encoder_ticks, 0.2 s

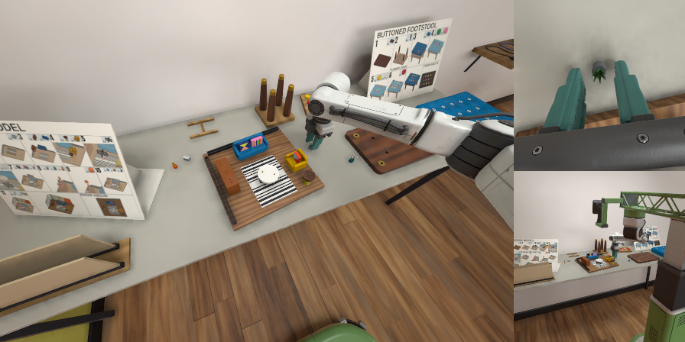R joints 58 70 -99 87 70 -81 -58, 872 -193 34, 0 -1 -100, -100 0 0, 32. Torso joints 411. Base. Head -20 57. Camera 508 171 558, 51 -18 -84, -34 -94 0
2711,2849,927,3038,2847,1124,1389,32,411,0,0,2048,1820,2701

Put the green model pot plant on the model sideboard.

2705,2838,912,3018,2840,1146,1384,32,412,0,0,2048,1820,2701
